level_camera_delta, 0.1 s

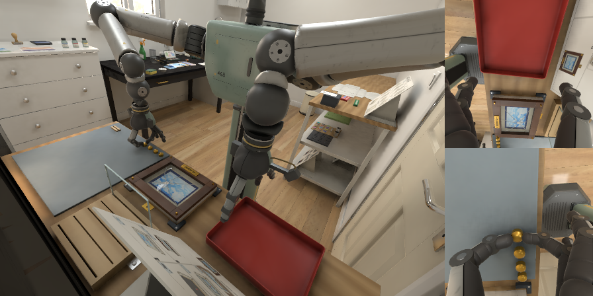R -270 483 699, 0 100 0, 60 0 80, 12, tips 0 -17 129, 23 78 145, 0 12 131, -23 78 145. L 90 356 334, -1 100 0, -60 0 -80, 126, tips 0 75 145, 23 -103 129, 0 -72 147, -23 -102 130. Base. Camera 498, 6 56 83, 99 -11 0

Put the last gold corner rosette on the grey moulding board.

R500503500500500500503t500498500i500500500m500501499r500501499 L500500500t500499501i500500500m500500500r500498498 B500500500
